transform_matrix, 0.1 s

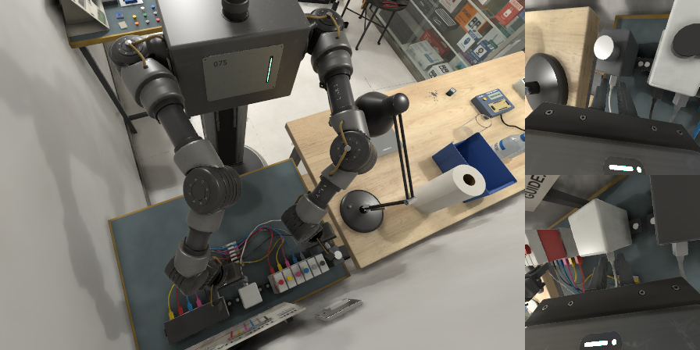R 637 -149 56, 28 49 -83, 6 -87 -50, 19. L 614 177 59, 28 49 -83, 6 -87 -50, 19. Base. Camera 645 -186 1020, -33 22 -92, 32 94 11
right matrix: 0.960 0.057 0.275 0.637 -0.089 -0.867 0.491 -0.149 0.267 -0.495 -0.827 0.056; gripper: 0.019
left matrix: 0.959 0.060 0.276 0.614 -0.087 -0.867 0.491 0.177 0.269 -0.495 -0.826 0.059; gripper: 0.019
base: 0.000 0.000 0.000

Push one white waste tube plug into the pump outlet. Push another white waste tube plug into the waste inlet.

right matrix: 0.954 0.067 0.291 0.616 -0.070 -0.897 0.437 -0.176 0.290 -0.437 -0.851 0.077
left matrix: 0.952 0.053 0.301 0.593 -0.086 -0.900 0.428 0.156 0.293 -0.433 -0.852 0.079
